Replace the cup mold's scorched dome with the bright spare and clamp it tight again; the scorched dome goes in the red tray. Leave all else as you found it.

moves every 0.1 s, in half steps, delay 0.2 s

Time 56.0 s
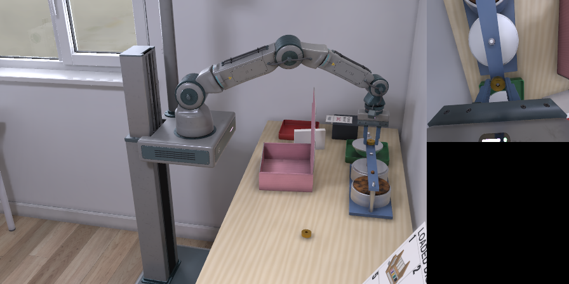C525 R644706678500600500402500518031e564612673

R500502498500376502500
R500502498500376502500
R500502498498374502500
R500502498498376502500
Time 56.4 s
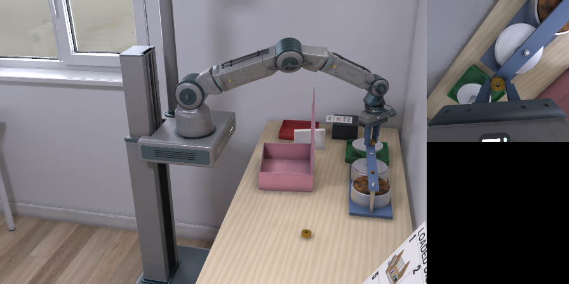C525 R644706678500600500429500429031e563614666

R500502498498384502500
R500502498500424500500
R500502498500468500500
R500502498500494500500
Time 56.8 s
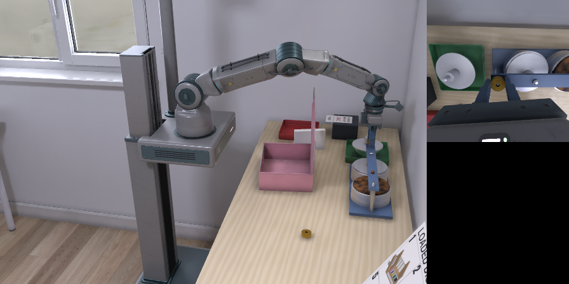C525 R644706678500600500503500400031e563616662

hold
hold
R500502498500514500510
R500502498500534500509
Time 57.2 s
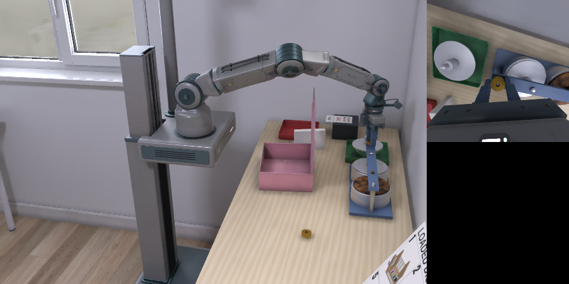C525 R644706678500600500510500401031e563616662

R500502500500570500500
R500500502500602500500
R500498502500620500500
R500498500500622498500
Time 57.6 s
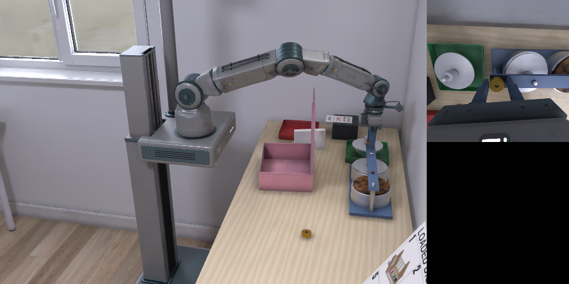C525 R644706678500600500467500405040e563615664

R500498500500624498500
R500500500500624500500
R500500500500624500500
R500500500500624500500
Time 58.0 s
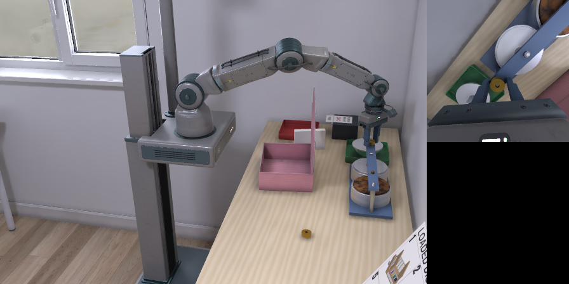C525 R644706678500600500407500462040e564613670

R500498502500624498500
R500500500500624498500
R500500500500624498500
R500500500500624500500
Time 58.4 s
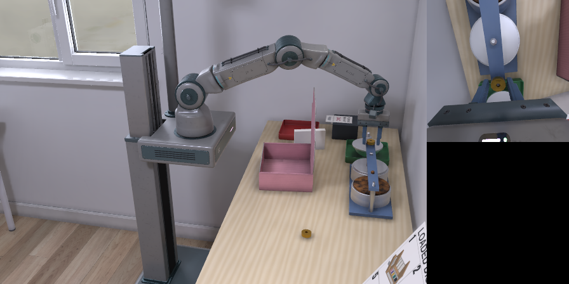C525 R644706678500600500411500545040e564612675

R500498500500624500500
R500500500502624498500
R500498500500624498500
R498498498500624500500
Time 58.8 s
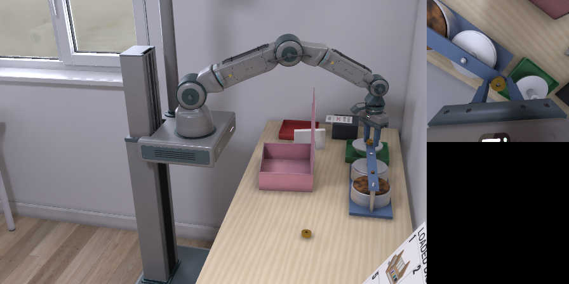C525 R644706678500600500476500597040e564611681

R500500500500624500500
R500500500500624498500
R500500500500624498500
R500500500502624498500
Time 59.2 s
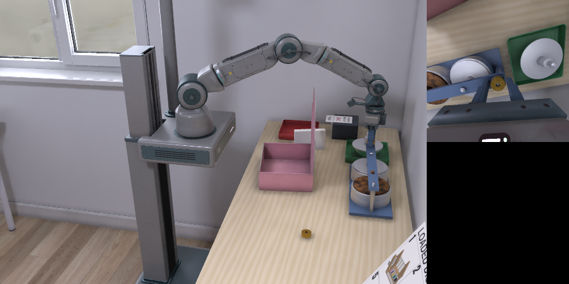C525 R644706678500600500558501581040e565612686

R500500500502624498500
R500500500500624498500
R498500502500622500500
R500500500500624500500
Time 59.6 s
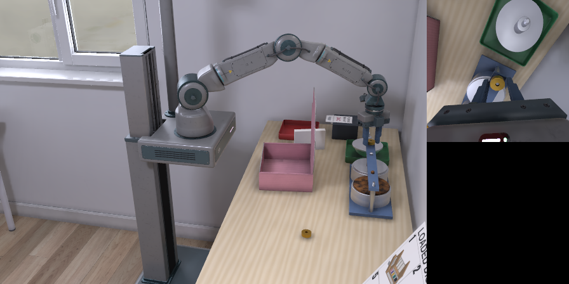C525 R644706678500600500598500520040e565612690

R500500498500624498500e502512530
R500498500500624498500
R498500502502624498500
R500500500502624498500
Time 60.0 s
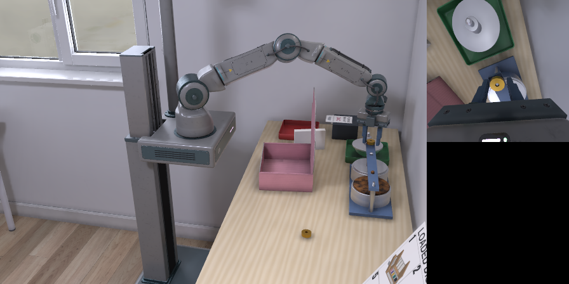C525 R644706678500600500572500431040e565615697

R500500498500624500500
R500500500500616500500
R500500500500576500500
R500500500
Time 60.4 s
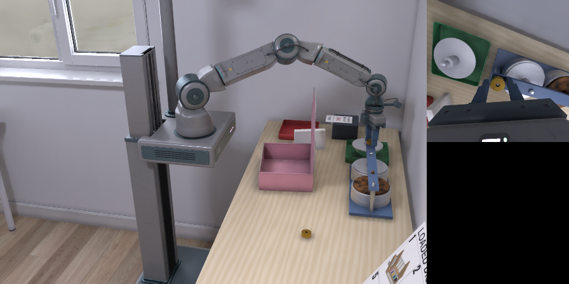C525 R644706678500600500496500400040e565617701

hold
R500500500500500500500
hold
hold
R500500498500486500478
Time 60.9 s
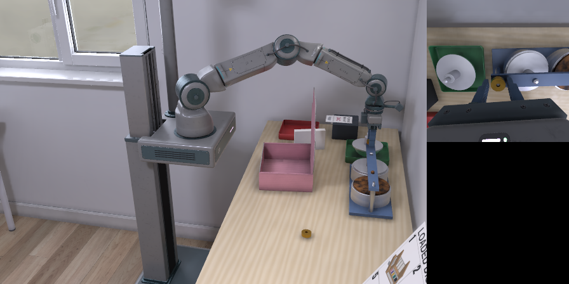C525 R644706678500600500482500402040e565618702

R498500498500468498500
R498500500500432500500
R498500500498400500500
R498500500498380502500
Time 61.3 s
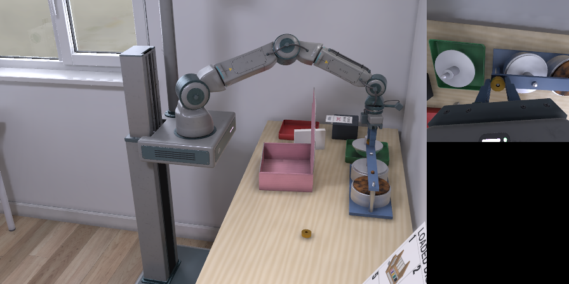C525 R644706678500600500505500400031e565616701

R498500500498376502500
R498500498500376502500e498490482
R500500498500376502500
R500500498500376502500
